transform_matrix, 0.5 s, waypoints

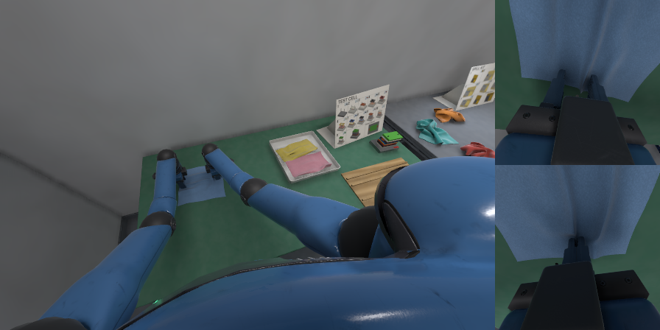R 616 -5 814, 0 0 -100, 100 0 0, 4. L 632 184 819, 0 0 -100, -100 0 0, 42. Base. Head -17 54. Camera 99 -21 1613, 56 -17 -81, -30 -95 0
right matrix: 0.004 1.000 0.000 0.616 1.000 -0.004 -0.001 -0.005 -0.001 0.000 -1.000 0.814; gripper: 0.004
left matrix: -0.005 -1.000 0.003 0.632 -1.000 0.005 0.004 0.184 -0.004 -0.003 -1.000 0.819; gripper: 0.042
base: 0.000 0.000 0.000
head: -0.302 0.951

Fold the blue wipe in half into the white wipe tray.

right matrix: -0.005 1.000 0.005 0.615 1.000 0.005 0.006 -0.005 0.006 0.005 -1.000 0.812; gripper: 0.000
left matrix: -0.013 -1.000 0.003 0.635 -1.000 0.013 -0.002 0.185 0.002 -0.003 -1.000 0.813
head: -0.303 0.951
